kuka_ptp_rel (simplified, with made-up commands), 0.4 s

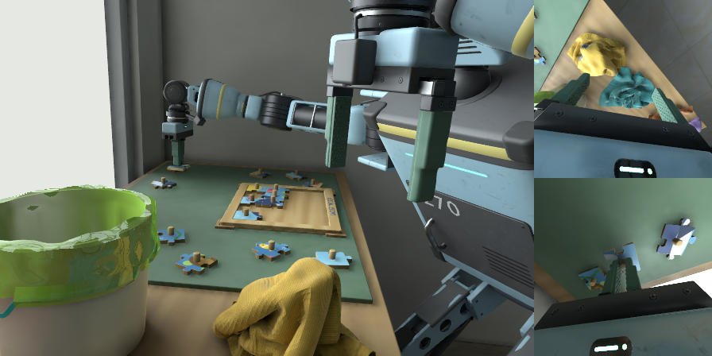R joints 123 72 -70 44 79 -99 13, 479 -732 62, 1 1 -100, 67 75 1, 11. L joints 147 36 -74 93 109 -115 64, 507 187 261, 0 0 -100, 0 100 0, 110. Torso joints 231. Base. Camera 757 473 348, -42 -87 -26, -90 43 4

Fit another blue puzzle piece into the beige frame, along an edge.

R: PTP_REL {A1 2.67, A2 8.52, A3 -5.66, A4 23.07, A5 6.65, A6 -1.42, A7 14.31}
R: GRIP(0.0)
L: PTP_REL {A1 0.25, A2 -0.07, A3 0.11, A4 -0.16, A5 0.12, A6 -0.20, A7 0.00}
SET_torso({t1 -1.9})
